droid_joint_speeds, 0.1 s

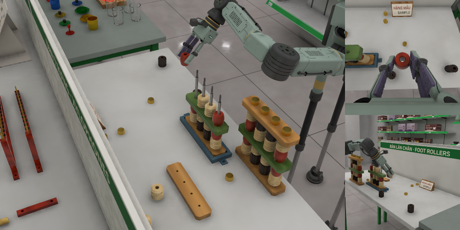R joints -1 105 80 108 -67 -97 88, 641 -417 189, 62 -15 -77, -23 -97 1, 37. Torso joints 619. Base. Camera 1487 627 1021, -46 -61 -64, -80 60 0

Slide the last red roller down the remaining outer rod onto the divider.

[-0.48, 0.09, -0.40, 0.04, -0.21, -0.01, 0.47, 1.00, 0.000, 0.000, 0.000, 0.00]
